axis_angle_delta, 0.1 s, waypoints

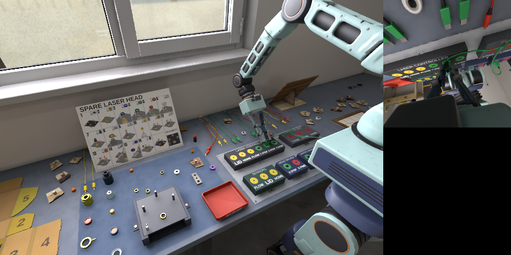R 364 43 63, -71 1 -70, -1 -100 0, 13. Base. Camera -118 592 587, 76 -32 -57, -41 -91 -4

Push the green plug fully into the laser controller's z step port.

position: -0.3 -0.1 -1.6; rotation: -0.98 -0.20 0.03 0.5; gripper: 0.7
base: 0.0 0.0 0.0
